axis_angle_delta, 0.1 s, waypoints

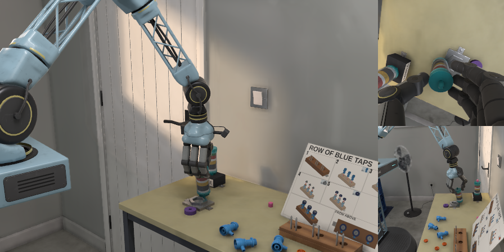R 715 52 857, 13 7 -99, -88 -45 -15, 45, tips 0 -36 176, 30 27 177, 0 33 178, -30 27 178. Camera -224 -1079 1387, 60 76 -25, 78 -62 -2

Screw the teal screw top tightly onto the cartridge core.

position: 0.1 0.0 0.0; gripper: 2.8; thumb: 0.0 1.2 -0.3; index: 0.0 -0.3 -0.1; middle: 0.0 -0.8 -0.1; ring: 0.0 -0.4 -0.1
